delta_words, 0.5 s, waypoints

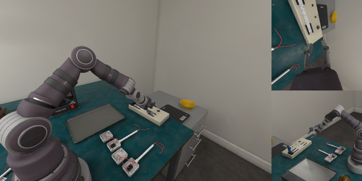R 84 310 448, 49 70 52, 48 -72 51, 28. Camera 419, 0 43 90, 100 0 0

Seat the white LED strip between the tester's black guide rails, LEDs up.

R left 3 up 3 near 3 tipaway 0
